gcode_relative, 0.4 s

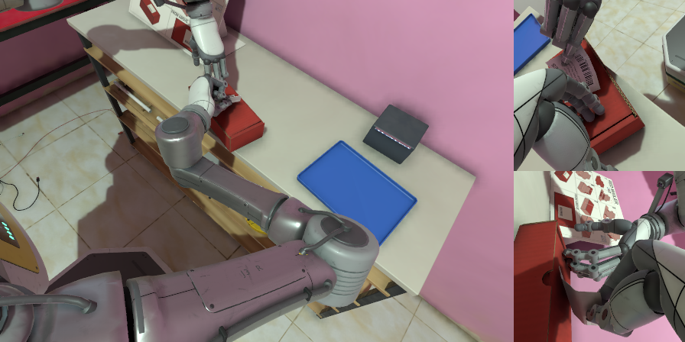R 607 17 864, 82 -10 -56, 38 83 41, 0, tips 17 44 134, 18 54 135, 7 49 68, -11 47 60. L 647 149 843, 2 23 -97, 24 94 23, 69, tips 12 -9 134, 25 -94 135, 6 -94 135, -12 -95 131. Base. Camera 230 -359 1372, 45 30 -84, 66 -75 9

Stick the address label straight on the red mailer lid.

T1 G91 G1 X-0.2 Y-0.6 Z2.2 A0.1 B-0.3 C0.1 S0.3
T1 M100 (thumb) -1.3 0.1 -0.1
T2 G91 G1 X0.0 Y0.0 Z0.0 A0.0 B0.0 C0.0 S74.4
